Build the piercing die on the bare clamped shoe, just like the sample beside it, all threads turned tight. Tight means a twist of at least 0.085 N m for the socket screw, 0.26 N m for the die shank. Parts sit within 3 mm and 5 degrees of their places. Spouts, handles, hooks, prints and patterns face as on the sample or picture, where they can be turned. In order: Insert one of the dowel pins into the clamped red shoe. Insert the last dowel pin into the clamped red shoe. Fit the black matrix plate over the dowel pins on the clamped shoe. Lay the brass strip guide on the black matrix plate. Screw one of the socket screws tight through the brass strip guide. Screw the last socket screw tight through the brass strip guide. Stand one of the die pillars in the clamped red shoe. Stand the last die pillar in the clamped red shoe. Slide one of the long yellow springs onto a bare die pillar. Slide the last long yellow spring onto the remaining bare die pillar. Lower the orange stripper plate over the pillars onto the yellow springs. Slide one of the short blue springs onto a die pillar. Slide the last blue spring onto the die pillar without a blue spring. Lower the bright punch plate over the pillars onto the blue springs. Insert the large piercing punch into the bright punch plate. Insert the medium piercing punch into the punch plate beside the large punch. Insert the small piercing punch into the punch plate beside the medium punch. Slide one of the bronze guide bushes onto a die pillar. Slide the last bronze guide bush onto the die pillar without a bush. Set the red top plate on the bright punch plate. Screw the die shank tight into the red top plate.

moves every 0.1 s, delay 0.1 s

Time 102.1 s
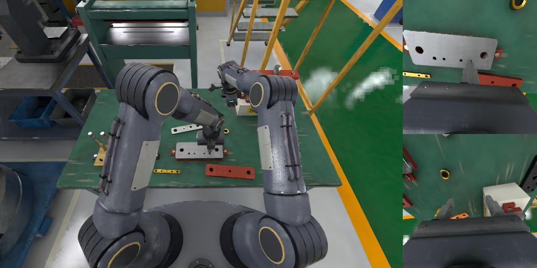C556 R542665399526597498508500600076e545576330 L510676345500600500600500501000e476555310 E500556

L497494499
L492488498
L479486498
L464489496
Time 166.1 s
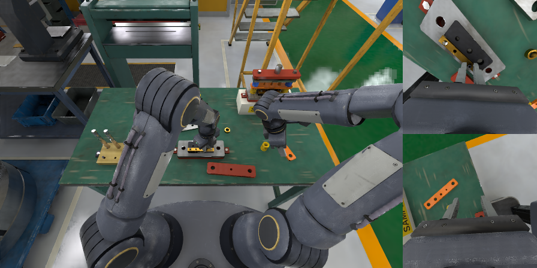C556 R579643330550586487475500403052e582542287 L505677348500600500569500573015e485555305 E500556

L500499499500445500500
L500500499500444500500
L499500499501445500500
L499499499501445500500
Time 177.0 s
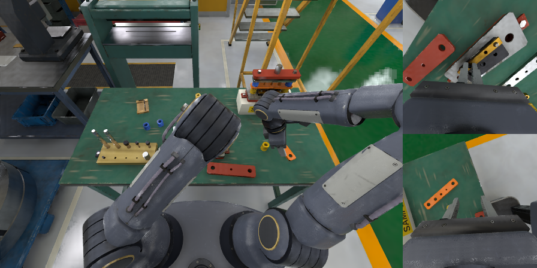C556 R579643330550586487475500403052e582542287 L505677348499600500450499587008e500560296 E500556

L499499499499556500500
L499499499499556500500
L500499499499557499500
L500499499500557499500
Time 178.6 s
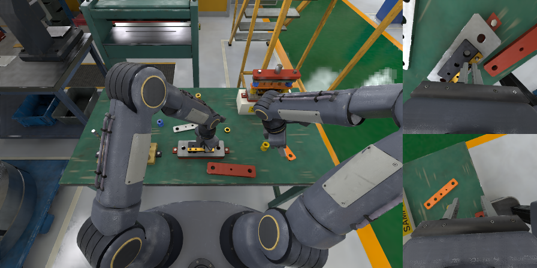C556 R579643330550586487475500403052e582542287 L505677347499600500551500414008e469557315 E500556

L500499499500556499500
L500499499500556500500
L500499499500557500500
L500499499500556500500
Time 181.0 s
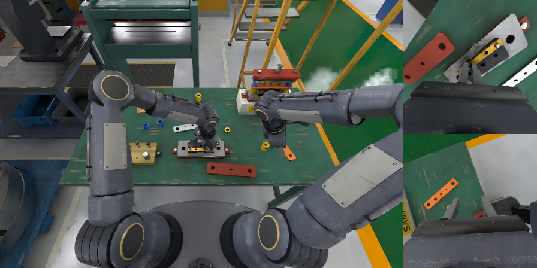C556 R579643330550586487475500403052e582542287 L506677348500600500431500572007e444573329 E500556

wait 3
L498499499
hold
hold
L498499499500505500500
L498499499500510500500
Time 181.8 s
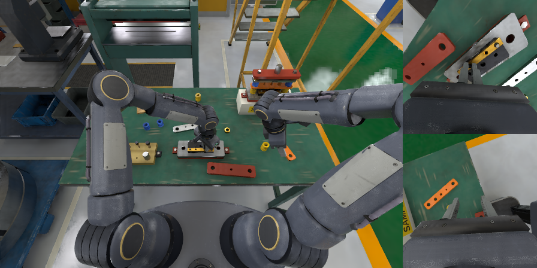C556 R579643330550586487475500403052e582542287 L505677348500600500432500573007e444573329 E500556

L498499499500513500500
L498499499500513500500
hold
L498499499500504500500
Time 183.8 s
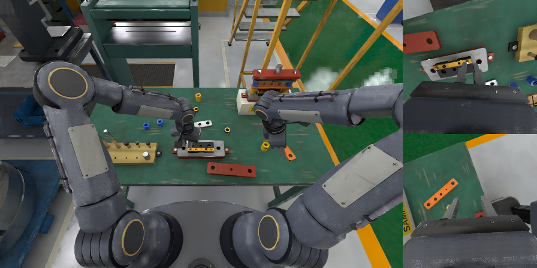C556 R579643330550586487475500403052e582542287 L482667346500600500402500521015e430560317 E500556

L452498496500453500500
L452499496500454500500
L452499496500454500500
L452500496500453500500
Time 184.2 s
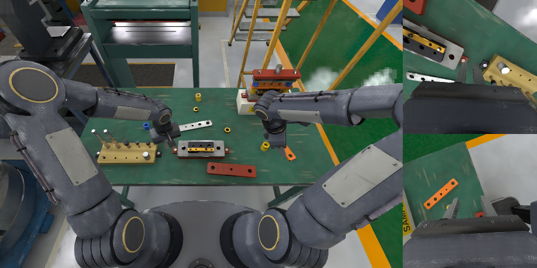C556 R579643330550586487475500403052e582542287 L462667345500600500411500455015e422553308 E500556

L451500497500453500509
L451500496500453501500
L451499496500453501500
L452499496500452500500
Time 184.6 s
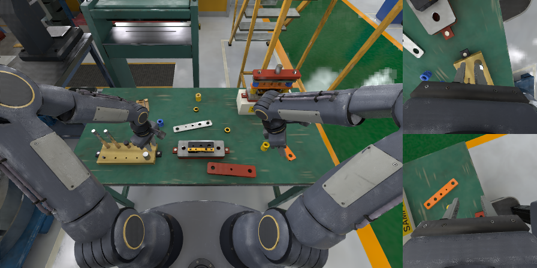C556 R579643330550586487475500403052e582542287 L442667343500600500458500409024e417549299 E500556

L452499497500453500500
L452500496500454500500
L451500496500453500500
L453500496500454500500
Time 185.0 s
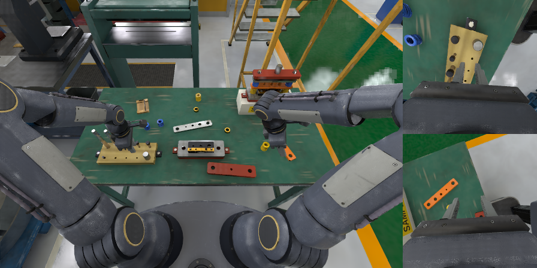C556 R579643330550586487475500403052e582542287 L422667342500600500525500403024e414547294 E500556

L452499496500453501500
L451499496500453501500
L451499496500453500500
L453500496500454500500
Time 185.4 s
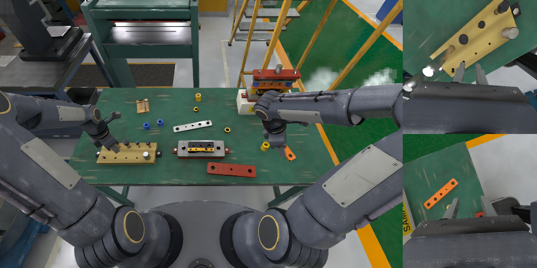C556 R579643330550586487475500403052e582542287 L402667341500600500580500440024e411548291 E500556

L454500496500455500500
L464500497500464500500
L476499498500476500500
L488499498500488501500
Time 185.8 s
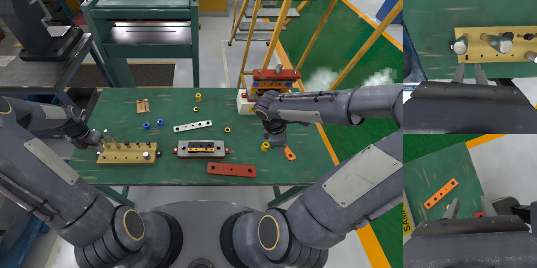C556 R579643330550586487475500403052e582542287 L385667340501600500600499494024e408550292 E500556

L497499499500496501500
hold
hold
hold
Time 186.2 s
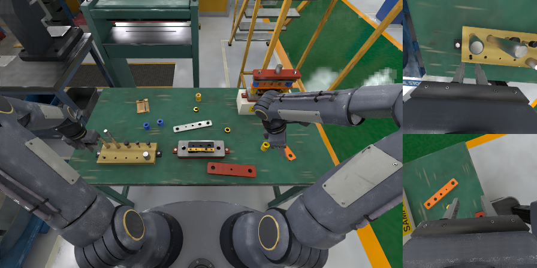C556 R579643330550586487475500403052e582542287 L383667340500600500600500500024e408550293 E500556

hold
hold
L502500499
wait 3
L500506499
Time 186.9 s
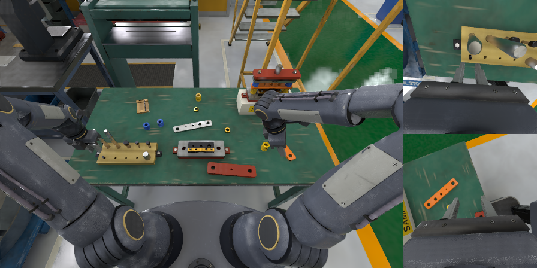C556 R579643330550586487475500403052e582542287 L384667340500600500600500500024e408550293 E500556

L500515499
L501526499
L501532499
L501529499
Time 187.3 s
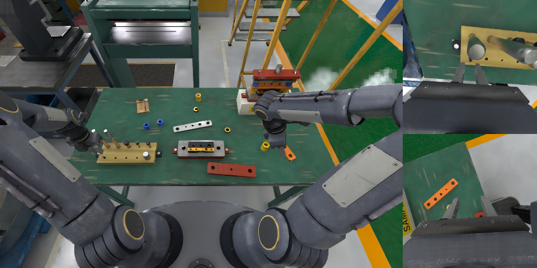C556 R579643330550586487475500403052e582542287 L384675340500600500600500500024e406555298 E500556

L500520499
L500509499
hold
hold
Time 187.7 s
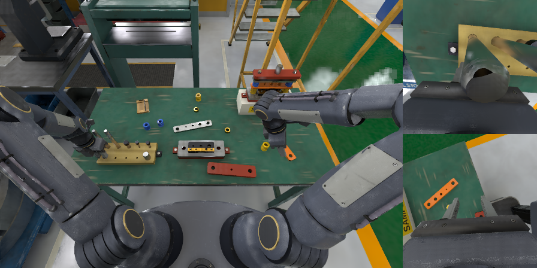C556 R579643330550586487475500403052e582542287 L384682340500600500600500500024e404559301 E500556

L501499499500500500476
hold
hold
hold
hold
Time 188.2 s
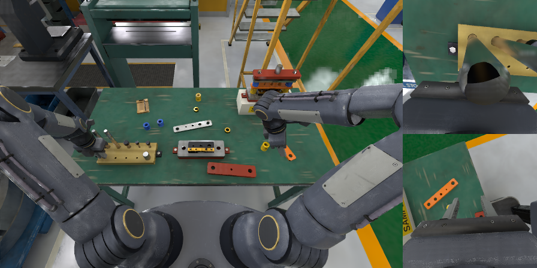C556 R579643330550586487475500403052e582542287 L384682340500600500600500500008e404559301 E500556

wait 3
L500492499
L500482499
L502471499
L505464500500498500500
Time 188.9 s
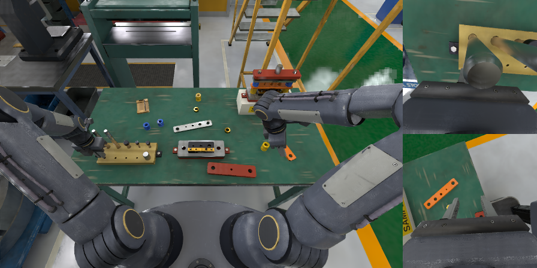C556 R579643330550586487475500403052e582542287 L384679340500600500600500500007e405557299 E500556

L514461500500495500500
L524464501500491500500
L536474502500486500500
L545487502500483500500
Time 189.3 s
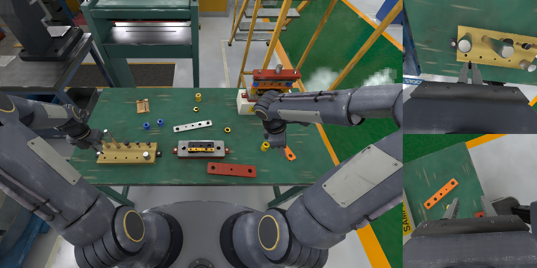C556 R579643330550586487475500403052e582542287 L389665340500600500600500507007e411548292 E500556

L549496502500481500500e517491501
L550499503500481499500e517493503
L550499503500481499500
L551499502500481500500
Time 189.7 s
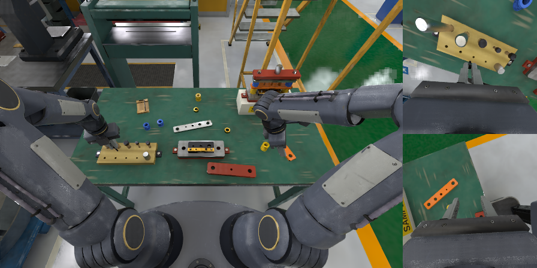C556 R579643330550586487475500403052e582542287 L408661342500600500595500532007e419543291 E500556

L550499502500480500500
L550500502500480500500
L550499503500480499500
L550499503500480499500
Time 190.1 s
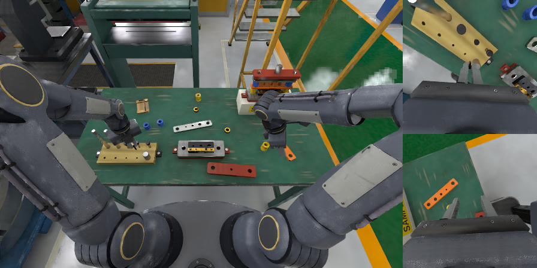C556 R579643330550586487475500403052e582542287 L429661343499600500582500557007e429541294 E500556

L550499503500480500500
L549500502500481500500
L549499502501481500500
L549499503501481499500
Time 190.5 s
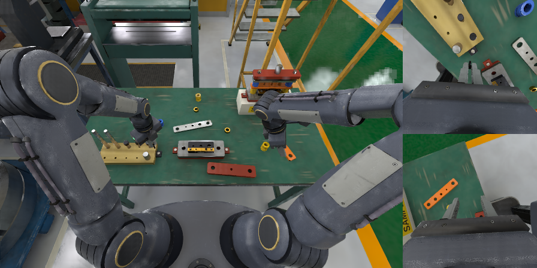C556 R579643330550586487475500403052e582542287 L450661344500600500563501578007e442541297 E500556

L549499503500481499500
L550500502500481499500
L550500502500481500500
L548500503500481500500
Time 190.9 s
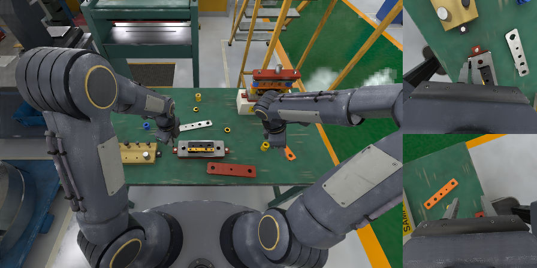C556 R579643330550586487475500403052e582542287 L470661346500600500539500592007e456541299 E500556

L547504503500481500500
L543509502500483499500
L530514501501488499500
L514515500501494499500
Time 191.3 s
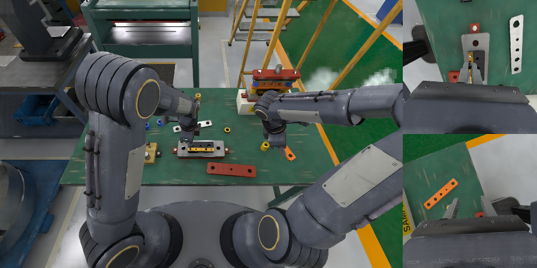C556 R579643330550586487475500403052e582542287 L491664347500600500512500599007e474546300 E500556

L504510500
hold
L499499499500500500500
hold
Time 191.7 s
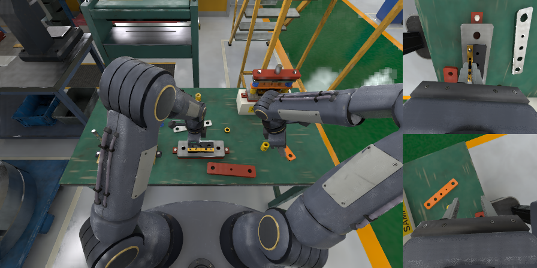C556 R579643330550586487475500403052e582542287 L494667348500600500508500600007e476548301 E500556

L499500499
L499503499
L499507499
L499509499
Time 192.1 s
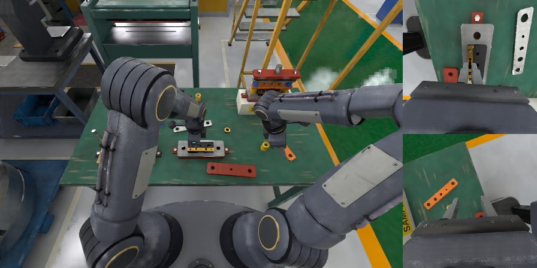C556 R579643330550586487475500403052e582542287 L494668348500600500508500600007e476548302 E500556

L499510499
L499513499
L499520499
L499524498
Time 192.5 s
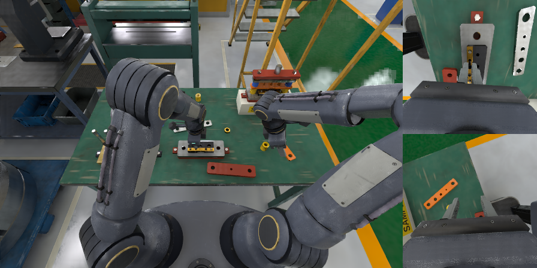C556 R579643330550586487475500403052e582542289 L494670349501600501508499600007e477550305 E500556

L498527498
L499501501500500500500
hold
L500501502
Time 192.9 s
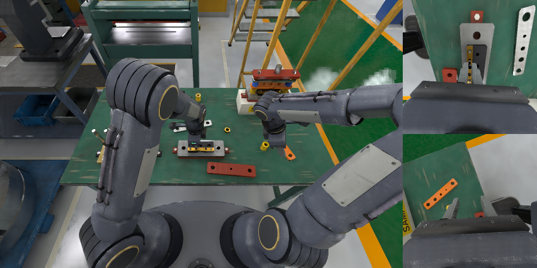C556 R579643330550586487475500403052e582542288 L494669349501600501508499600007e476549303 E500556

hold
R499499498
hold
L499500498
L499498498
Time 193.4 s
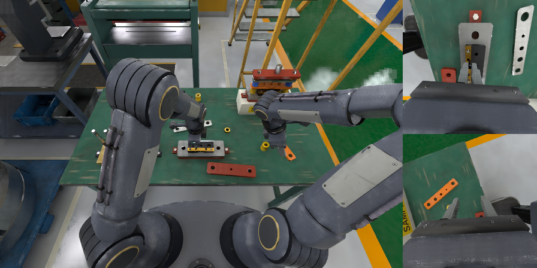C556 R579643330550586487475500403052e582542287 L494670349501600501508499600007e477549303 E500556

hold
L499496498500500499500
L498495498
L497496498499500497500
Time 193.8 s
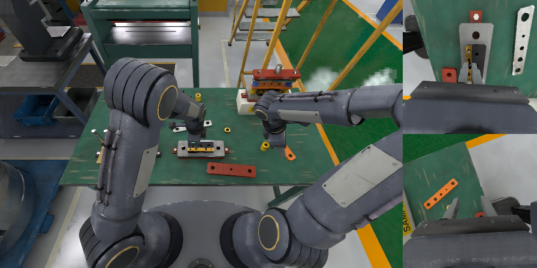C556 R579643330550586487475500403052e582542287 L494669348501600501508499600007e475548303 E500556

L496498497499500496500
L497500497499500496500
L499500498
hold
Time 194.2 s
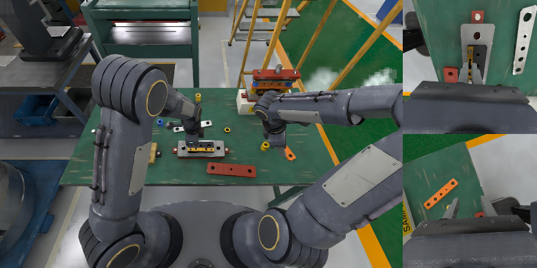C556 R579643330550586487475500403052e582542287 L493669348506600499508500600007e472548303 E500556

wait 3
L498500499
hold
L498500499
hold
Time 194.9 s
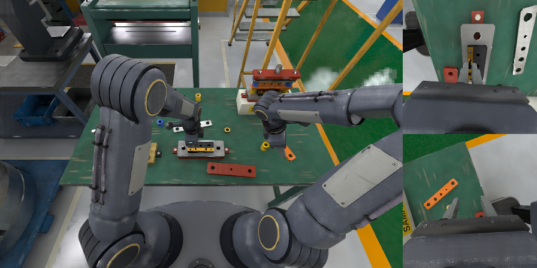C556 R579643330550586487475500403052e582542287 L493669348506600499508500600007e471548304 E500556

hold
L500502499
L500504499
L500505500
L500505500
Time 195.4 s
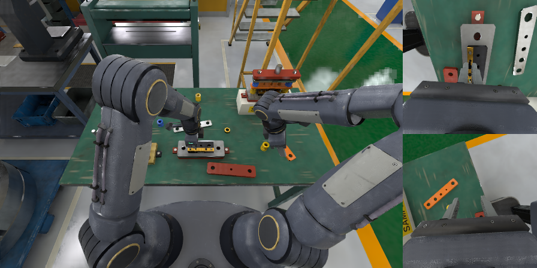C556 R579643330550586487475500403052e582542287 L493670348506600499508500600007e472548304 E500556

L500503499501501501500
hold
L500499499500500500500
hold
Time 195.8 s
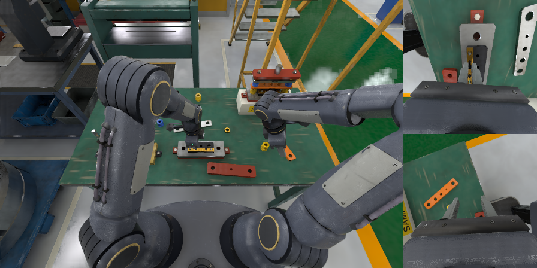C556 R579643330550586487475500403052e582542287 L493671348505600500509500600007e473549305 E500556

hold
L499502499
L500505498
L500509498
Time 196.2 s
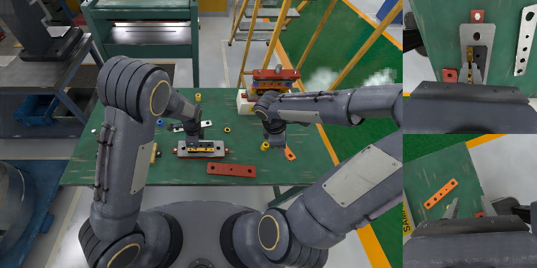C556 R579643330550586487475500403052e582542287 L493672348505600499509500600007e473550306 E500556

L499511499
L499510499
L499508499
L500504499
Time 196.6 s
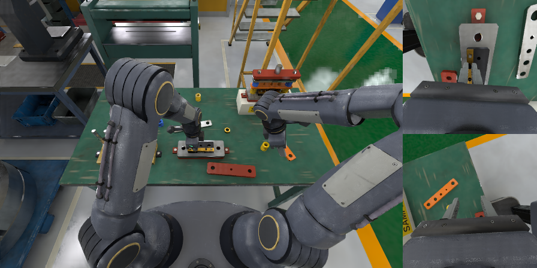C556 R579643330550586487475500403052e582542287 L493676348505600499509500600007e474552308 E500556

hold
hold
L499502499501522501500
L499501499501543501500
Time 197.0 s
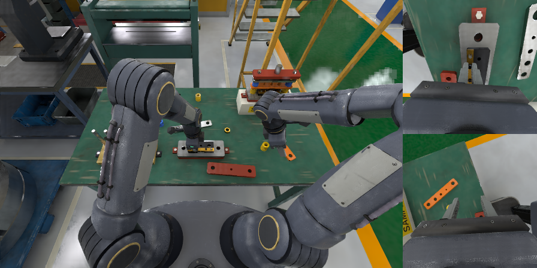C556 R579643330550586487475500403052e582542288 L493676348505600499511500599007e473552308 E500556

L499501499501553502500
L499501499501555502500
L499501499501555502500
L500501499501556501500
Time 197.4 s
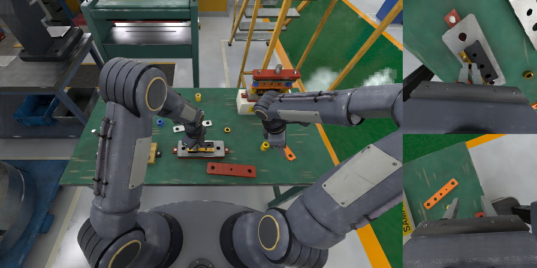C556 R579643330550586487475500403052e582542287 L493676348502600499568500573007e469553311 E500556

L500501499501555501500
L500501499502556501500
L500501499501556500500
L500501499500555500500
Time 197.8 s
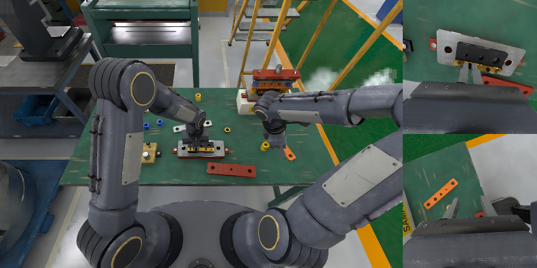C556 R579643330550586487475500403052e582542287 L493676348500600500600500503007e463554314 E500556

L500501499500555500500
L500500498500555500500
L500500498500555500500
L500500498500556500500e478510512
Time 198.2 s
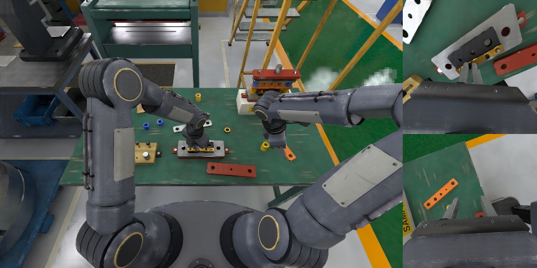C556 R579643330550586487475500403052e582542287 L494676348500600500567500426007e454557318 E500556

L500500498500556500500
L499500498500555500500
L499500498500555500500
L499500498500553500500
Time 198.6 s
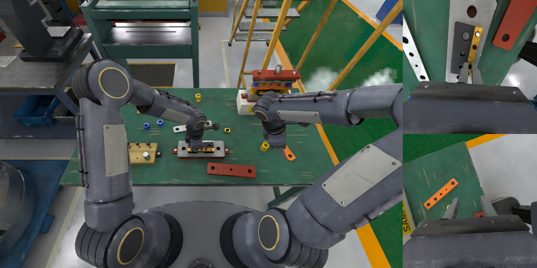C556 R579644330550586487475500403052e582542288 L494677347500600501494501400007e446562322 E500556

L499500498500554500500
L499500498500554500500
L499500498500554500500
L499500498500555501500
